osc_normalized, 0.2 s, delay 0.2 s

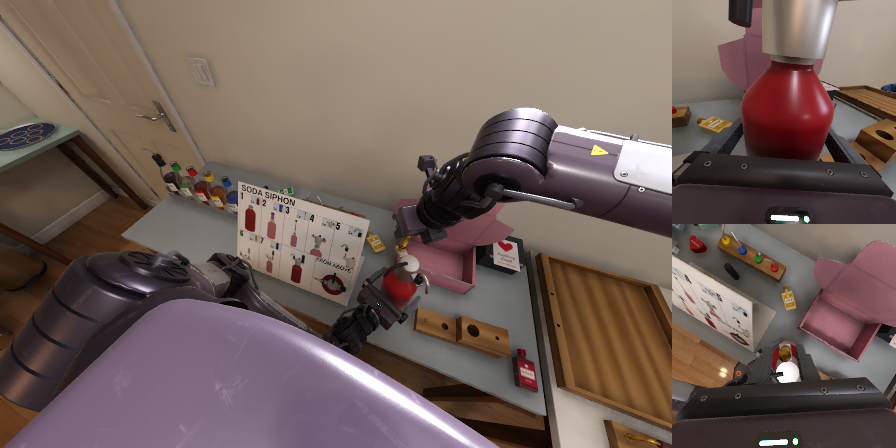R 458 44 315, 25 23 -94, 68 -73 0, 33. L 436 9 107, 94 -30 -17, -30 -95 0, 110. Base. Camera 121 38 726, 53 31 -79, 49 -87 0

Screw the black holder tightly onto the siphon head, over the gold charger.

[0.082, 0.026, 0.318, 0.114, 0.018, 0.127, -0.34, -0.241, 0.082, 0.029, 0.000, 0.000, 0.000, -1.00, 0.000, 0.000, 0.000]
